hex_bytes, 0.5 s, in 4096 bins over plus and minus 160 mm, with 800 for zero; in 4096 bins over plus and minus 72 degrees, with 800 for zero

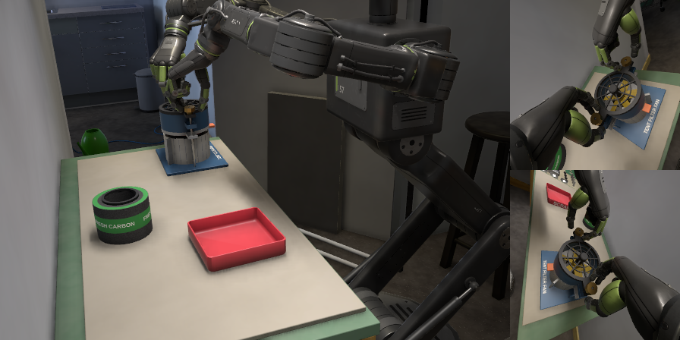R -218 318 1333, 1 100 1, -34 1 -94, 31, tips 15 24 124, 24 70 125, 6 70 125, -10 41 65, -21 39 58. L -163 317 1183, 0 100 0, 96 0 -26, 31, tips 16 -24 124, 24 -70 125, 6 -70 125, -10 -41 65, -21 -39 59. Base. Camera 486, -2 38 93, 100 4 0

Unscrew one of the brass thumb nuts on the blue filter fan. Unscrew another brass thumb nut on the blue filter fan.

80E7FB80D80380BD4AABA8008008008008008008008008008007F38028008008007E57F77F78077FAD34AD78008008008008008008008008008008008007F780480C800800800
